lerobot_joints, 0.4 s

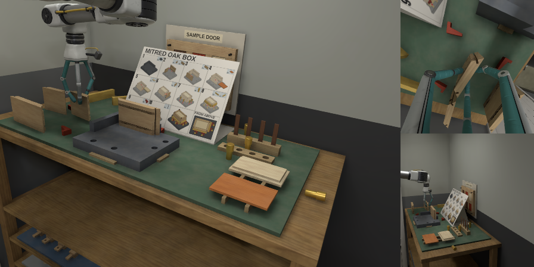R joints 81 25 -95 94 81 -81 -80, 599 -42 94, 0 0 -100, -87 50 0, 25, tips 0 -17 200, 17 10 200, -17 10 201. Torso joints 473. Base. Camera -430 -626 456, 92 11 -39, 15 -99 8
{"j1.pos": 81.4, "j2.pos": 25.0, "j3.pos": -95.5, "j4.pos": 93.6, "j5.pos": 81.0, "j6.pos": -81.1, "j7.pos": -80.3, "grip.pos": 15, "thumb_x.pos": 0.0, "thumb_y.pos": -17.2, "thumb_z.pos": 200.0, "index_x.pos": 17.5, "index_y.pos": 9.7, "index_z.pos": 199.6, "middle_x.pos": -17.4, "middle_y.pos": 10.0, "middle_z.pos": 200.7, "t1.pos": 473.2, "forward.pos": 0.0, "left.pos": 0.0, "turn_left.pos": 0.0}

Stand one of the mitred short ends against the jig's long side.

{"j1.pos": 84.8, "j2.pos": 38.4, "j3.pos": -92.6, "j4.pos": 110.9, "j5.pos": 83.5, "j6.pos": -85.9, "j7.pos": -43.1, "grip.pos": 6, "thumb_x.pos": 0.0, "thumb_y.pos": -5.5, "thumb_z.pos": 196.3, "index_x.pos": 14.3, "index_y.pos": 1.3, "index_z.pos": 197.4, "middle_x.pos": -14.9, "middle_y.pos": 2.0, "middle_z.pos": 199.2, "t1.pos": 472.3, "forward.pos": 0.1, "left.pos": -0.2, "turn_left.pos": 0.0}
